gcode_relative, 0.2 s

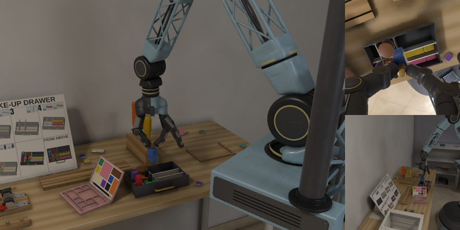R 595 -32 167, -4 -3 -100, -71 -71 5, 11, tips 0 -19 176, 30 98 176, 0 15 178, -30 99 175. Base. Camera -289 971 782, 58 -73 -36, -78 -63 3

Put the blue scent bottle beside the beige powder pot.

G91 G1 X21.9 Y33.4 Z7.1 A0.1 B-0.3 C-0.9 S0.0
